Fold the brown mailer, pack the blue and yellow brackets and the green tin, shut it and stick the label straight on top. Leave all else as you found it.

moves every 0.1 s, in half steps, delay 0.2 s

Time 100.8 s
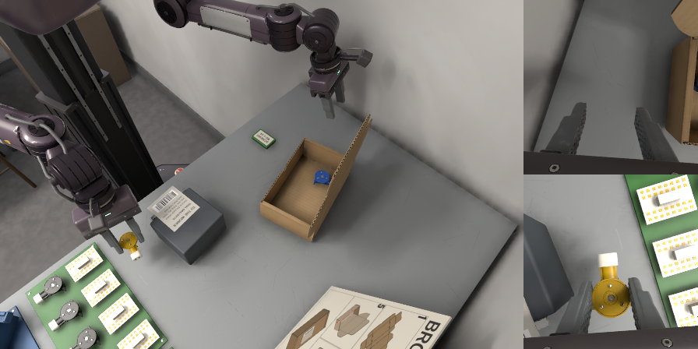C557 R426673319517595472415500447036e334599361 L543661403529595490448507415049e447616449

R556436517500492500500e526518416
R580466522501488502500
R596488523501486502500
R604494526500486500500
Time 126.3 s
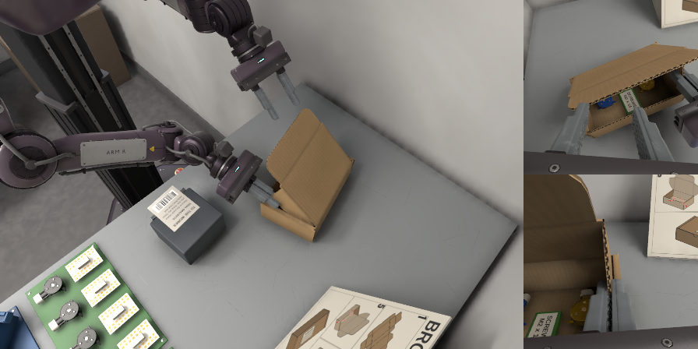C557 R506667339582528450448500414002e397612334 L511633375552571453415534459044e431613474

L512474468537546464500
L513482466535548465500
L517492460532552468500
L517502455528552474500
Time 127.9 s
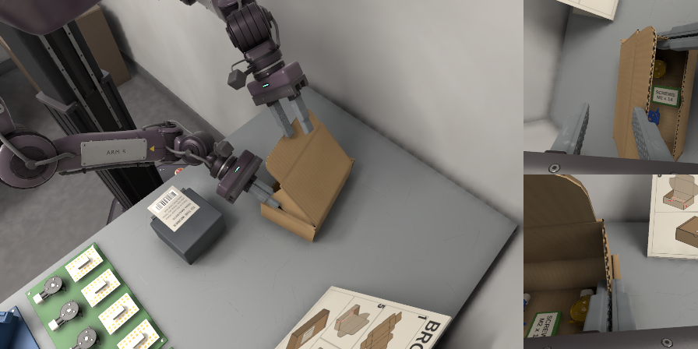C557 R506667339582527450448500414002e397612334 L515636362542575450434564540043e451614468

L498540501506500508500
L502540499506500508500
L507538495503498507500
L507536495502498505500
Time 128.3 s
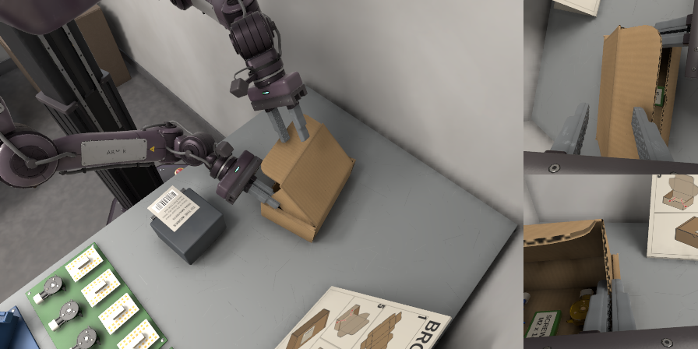C557 R506667339582527450448499415002e398612334 L514644362537580453430557543044e448615464

L507534495502500504500
L505532496502500504500
L507528495502500504500
L508526494505500507500
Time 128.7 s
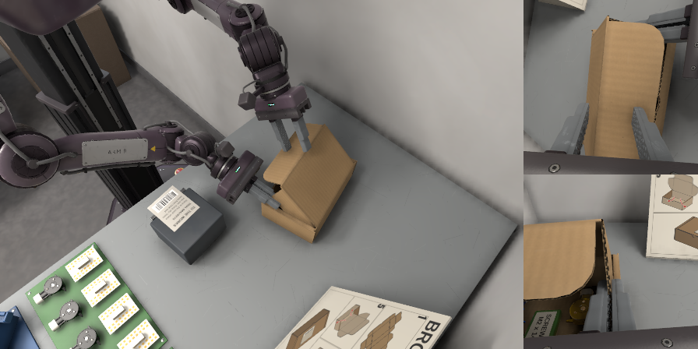C557 R506667339582527449448499415002e398612334 L516650362534582455428554544043e449615462

L512522492507500510500
R499496503 L514518492507500510500
L512518492507500510500
L510516493505500511500
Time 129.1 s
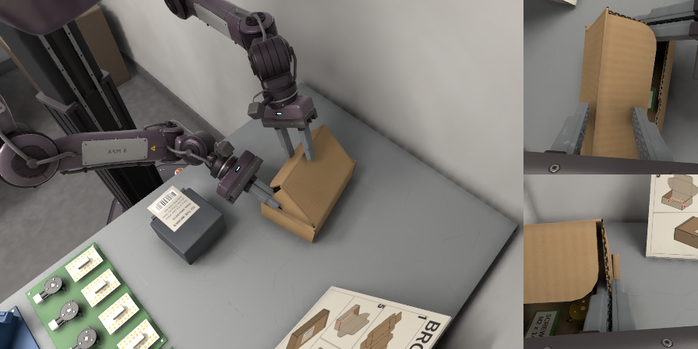C557 R506667339582528449447499415002e398612334 L518654360529586458425548546044e450615454

L507510495503500507500
hold
hold
hold
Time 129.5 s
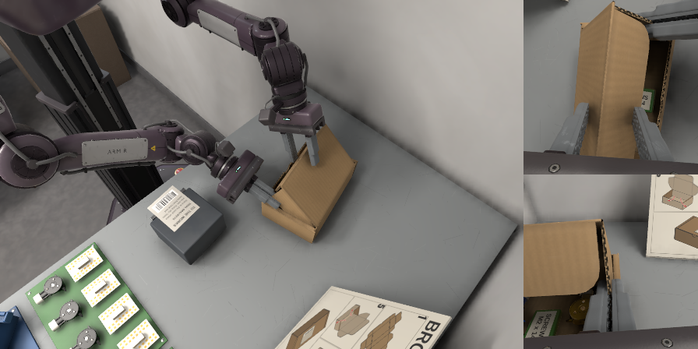C557 R506667339582528449447499415002e398612334 L520656359524589461423542548044e451615449

R497498503501498497522
hold
hold
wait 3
R487494506
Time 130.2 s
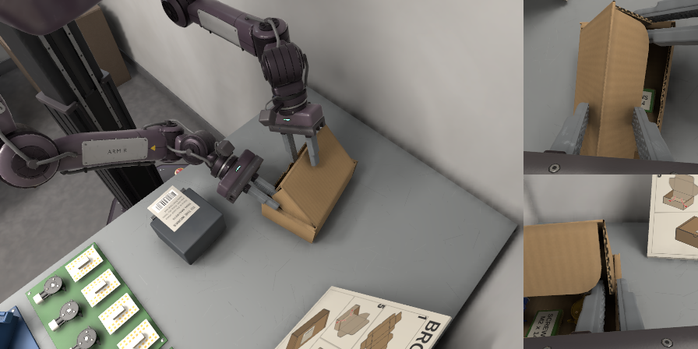C557 R506667339582528450448500415024e397612334 L520656359524589461423542548044e451615449

R464484518e484500489
R451466524
R456444519
R454434514511500495500e449500479
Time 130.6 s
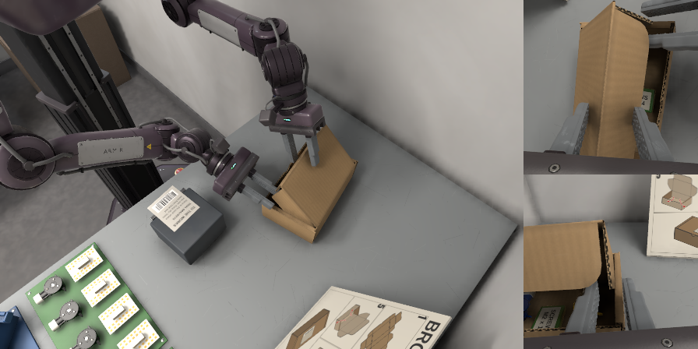C557 R500663342582528450448500414024e394612332 L520656359524589461423542547044e451615449

R444436512528502490500e418500484 L498502501499500498500
R429446512545504482500e409492477 L495504502495498493500
R414458514559506476500e409478464 L491510504492498488500
R406474520567506473500e413468456 L488518508489500481500
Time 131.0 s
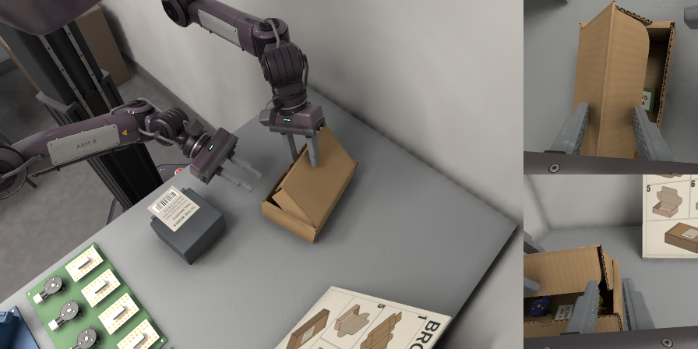C557 R487650345584532455448521417024e378611327 L520657359526588459423544546045e451615451

R402488521568504472500e417462456 L486524508485500476500
R404498521566504475500e423456460 L484530509484500474500
R405504522562504477500e432454465 L486530508484500474500
R405508522558504479500 L488526508494500485500
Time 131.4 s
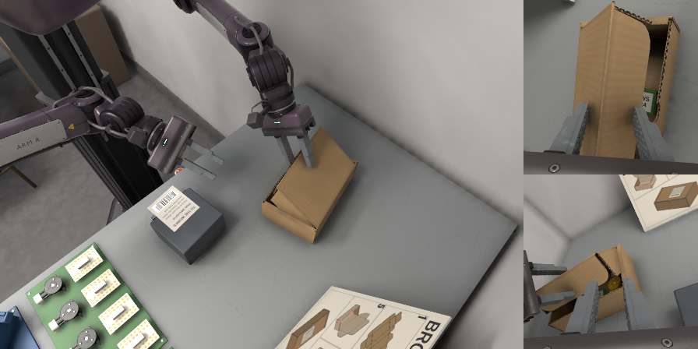C557 R469646349588534467453562438024e359603317 L518661360538579453430558542045e454613467

R404510521557504481500 L488518508508498503500
R404510521554504483500 L492510506512498512500
R406510520550504484500
R417508519544504487500
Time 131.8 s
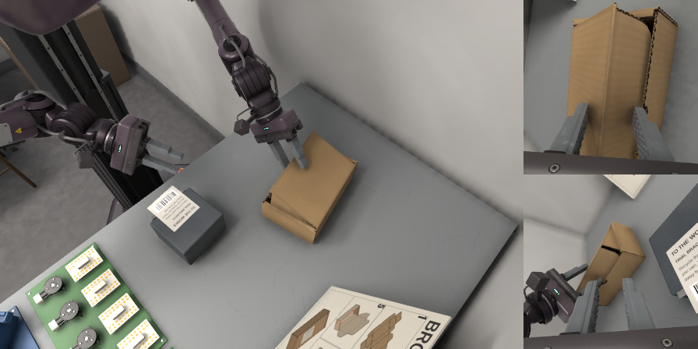C557 R446648354593532481464591478024e347593312 L515665362542578453433561541044e454613469

R435504516533504490500e482480495
R460502509519502494500
R485502505507500497500
R497502503502500499500
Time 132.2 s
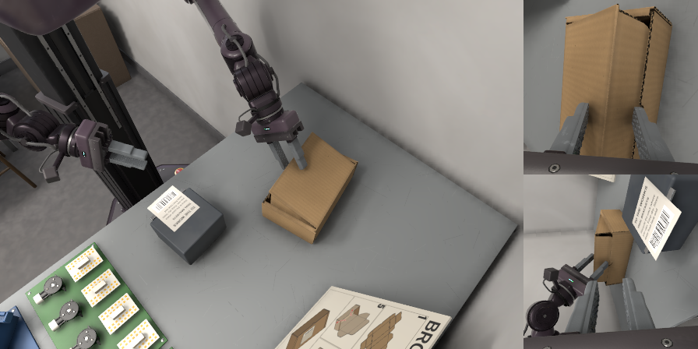C557 R431649357595529487471596503024e342588311 L515665362541578453432561542044e454613469

hold
hold
hold
R500530491499500494500 L493506505512498512503
R504560479499500487500 L488510508522496525500
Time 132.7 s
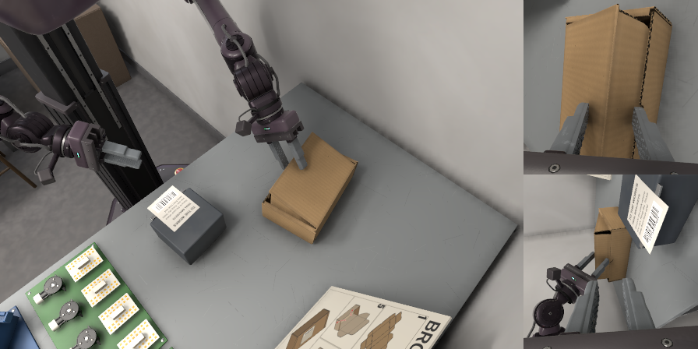C557 R431650357595529487471596504024e342588311 L515665362541578453432561542044e454613469

R506568473498500486500 L488514508526494528500
R508564473497500488500 L490518507527494527500
R513550475499500492500e504524529 L492516506528496525500
R520532476500500496500 L492516506528496523500
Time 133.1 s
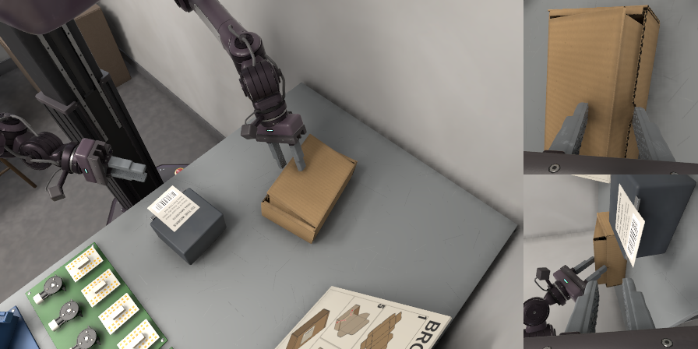C557 R432664352597520487481598503024e345595317 L513668363527592470421539548047e452615456

R524518476499500498500 L493518505523498516500
R527510477 L496516502516498511500
R521504482 L499514503511498506500
R515500489 L499510503507500501500
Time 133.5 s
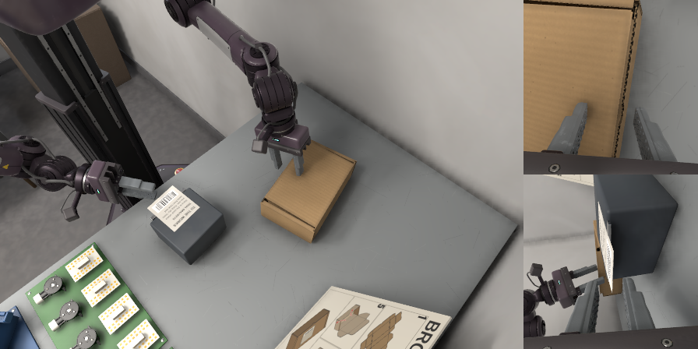C557 R438669346598517487483599503024e346597319 L512672363516598487416520551047e454614445

R508498494 L499506503504500500500
hold
L499502503
L499496503498500501500
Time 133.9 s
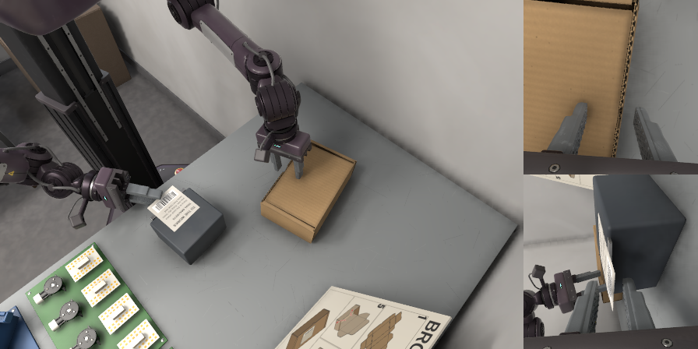C557 R440669344598517487483599503024e347597318 L512673363515598491416517551048e456614444

L502478504498502501500
L509458505499508498500
L528458509502522495500
L550466513504536489500
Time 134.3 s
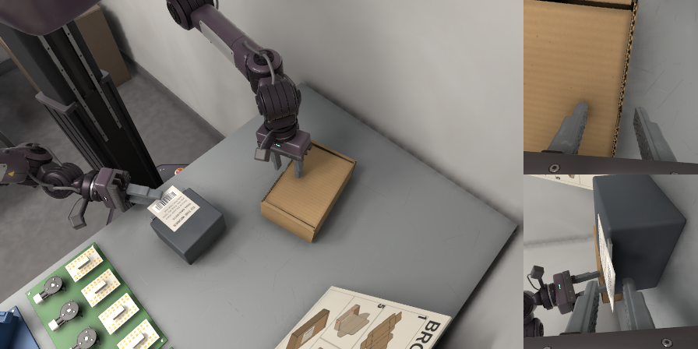C557 R440669344598517487483598503024e347597318 L512670364515598491417518552047e454614443

L564470515505546487500
L569472518506552484500
L568474520506552484500
L565474519506550484500
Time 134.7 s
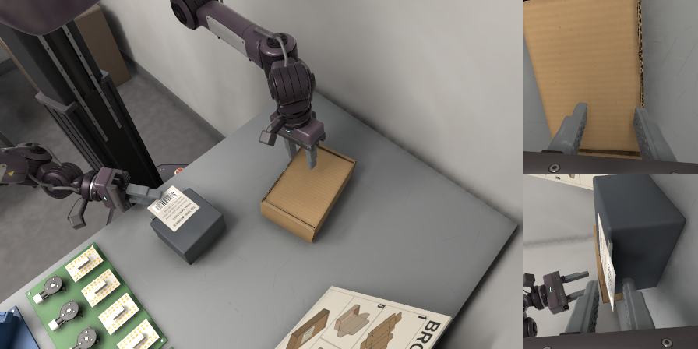C557 R440669344598517487483598503024e347597318 L526662367521597488441522578047e461612443

L556476517505542487500
L543482514502532490500e525490502
L523488507500518496500
L505496502501506497500
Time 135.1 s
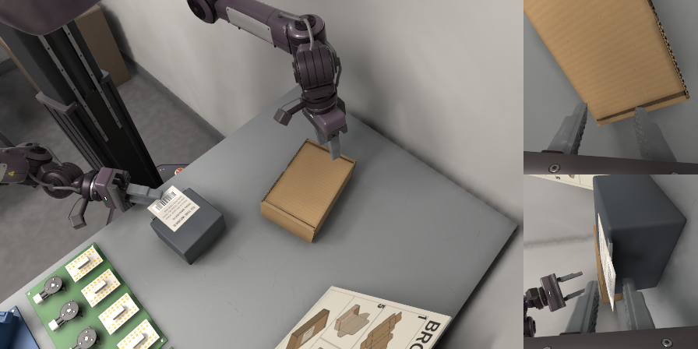C557 R440669344598517487483598503024e347597318 L537658370526595485469523592047e469609445

L498498501
hold
hold
hold
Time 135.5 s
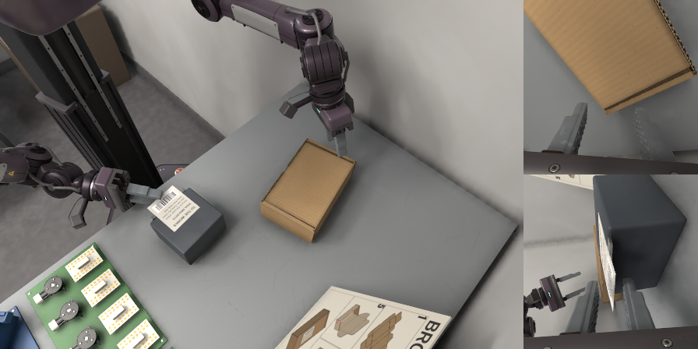C557 R440669344598517487483598503024e347597318 L539657370527595484474523594047e469609445

L499500503
L500500504
hold
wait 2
R499500503500500500476 L499498503500500500460
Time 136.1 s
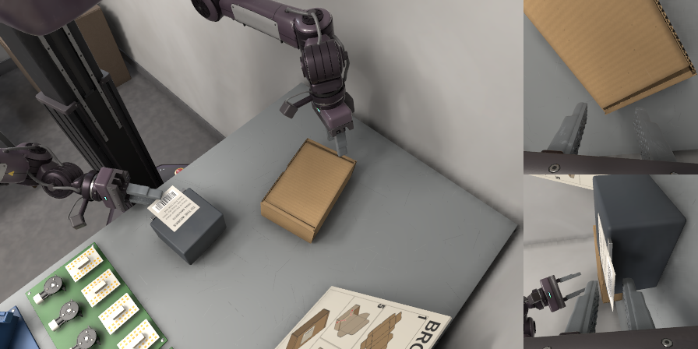C557 R440669344598517487483598503024e347597318 L539657370527595484474523594047e469609445

L499498503500500500460
L500498500500500500460
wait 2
L499500503498500501461
L499500503
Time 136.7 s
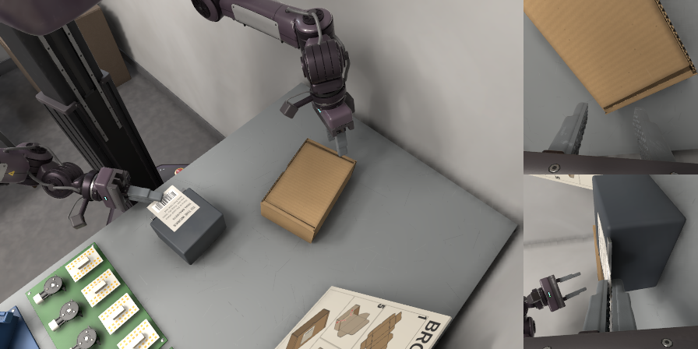C557 R440669344598517487484599503001e347597318 L539657370526595484474522594032e469609445

L499500503500500500500
R498502501497500503500
L499498503
R498498501
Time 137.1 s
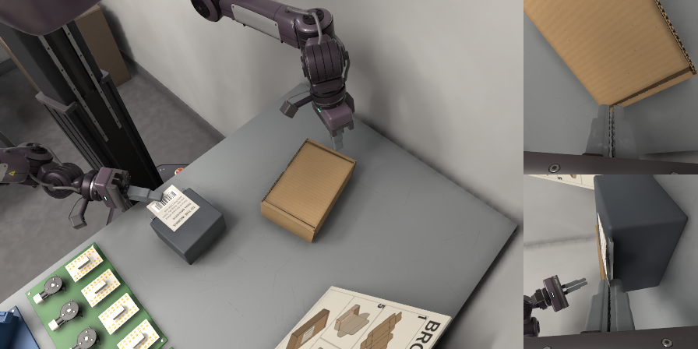C557 R440668344598516487485599504000e347597318 L539657370526595484474523594000e469609445

R497490503
R495478504
R495462504
R493454505
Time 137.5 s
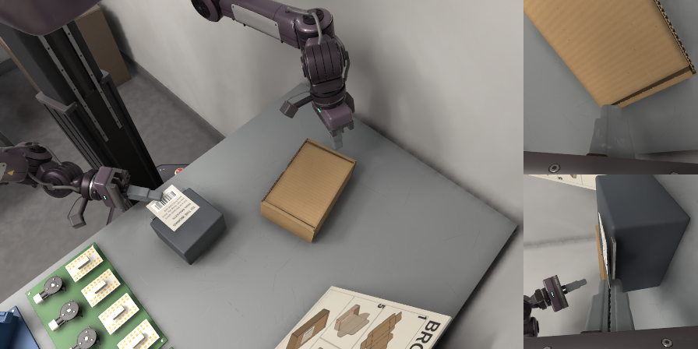C557 R440666344598517487483599503000e346596317 L539657370526595484474523594000e469609445

R494452507
R494452507
R493454505
R495464504
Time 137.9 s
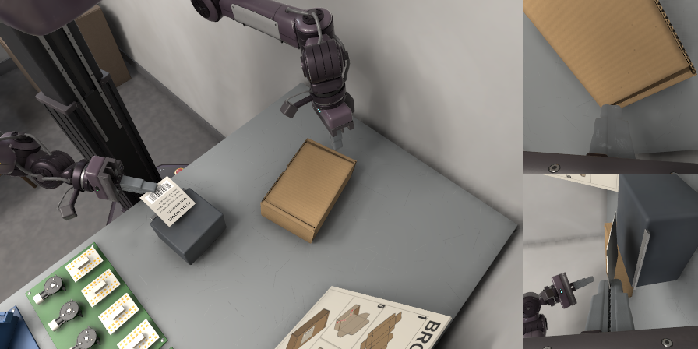C557 R439657345598518486483598503000e343590312 L539657370526595484474523594000e469609445

R497482503
hold
hold
hold
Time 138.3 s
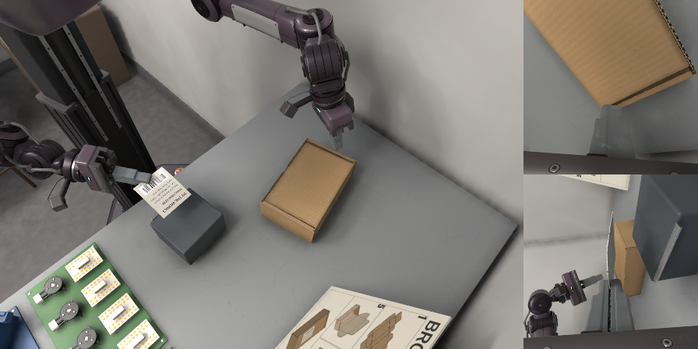C557 R438651345598518486483598503000e342588310 L539657370526595484474523594000e469609445

hold
hold
R500500504
hold
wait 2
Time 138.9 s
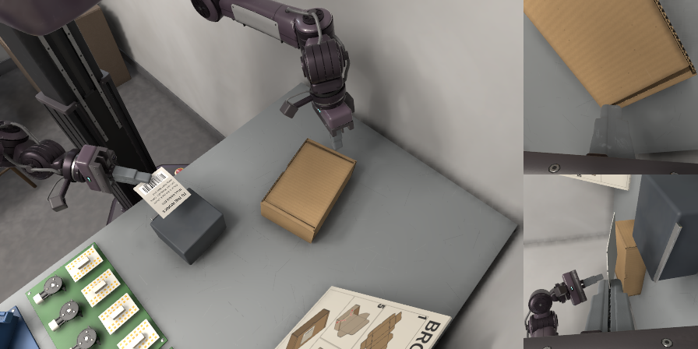C557 R438651346598517486483599503000e342588311 L539657370526595484474523594000e469609445

R545498508500498500500e523516497
R590498515500496500500e541530499
R610498517500494500500
R608500518499492503500
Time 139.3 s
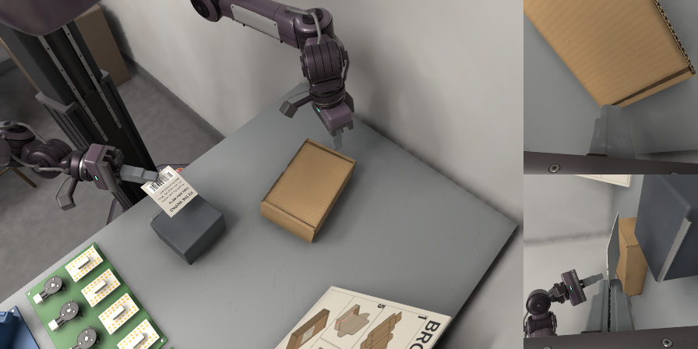C557 R448651347598517488483599503000e347592311 L539657370526595484474523594000e469609445

R607500518499492503500
R604500517501494502500
R603500516500494500500
R603502516500494500500e568530511
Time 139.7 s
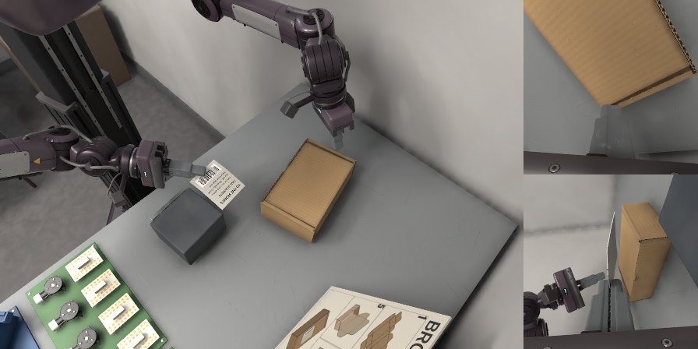C557 R472652351598518493482598502000e358599313 L539657370526595484474523594000e469609445

R601506515501494502500e573526511
R596510514499494503500
R590516515499494503500
R585522515501494502500
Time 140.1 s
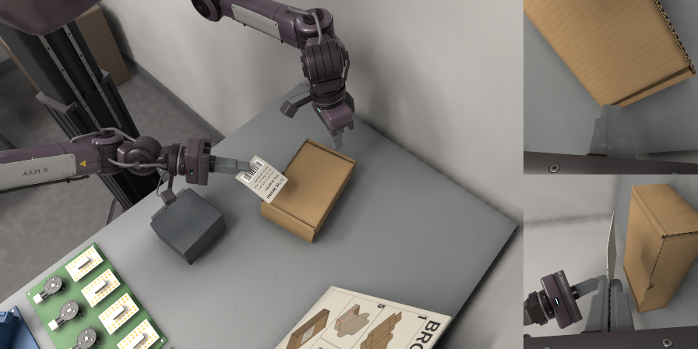C557 R495653354598518497482598500000e373606317 L539657370526595484474523594000e469609445

R580524513500494500500
R571522512500496500500
R543512507501498502500
hold
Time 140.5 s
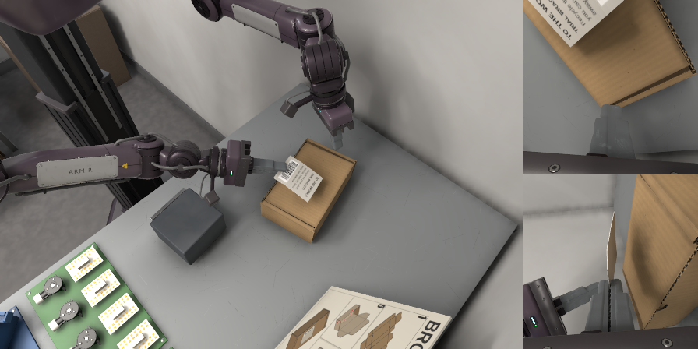C557 R513659356598518501482598500000e387610324 L539657370526595484474523594000e469609445

hold
hold
hold
hold
